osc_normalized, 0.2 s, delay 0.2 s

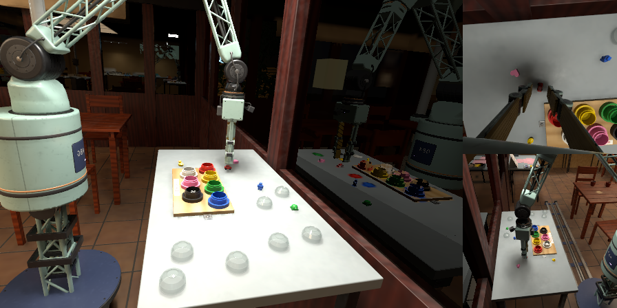R 727 -99 47, -1 -1 -100, -21 -98 1, 44. Base. Camera 482 -1079 385, 24 92 -31, 97 -23 7

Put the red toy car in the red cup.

[-0.003, -0.001, -0.025, 0.000, 0.000, 0.000, 0.51, 0.000, 0.000, 0.000]
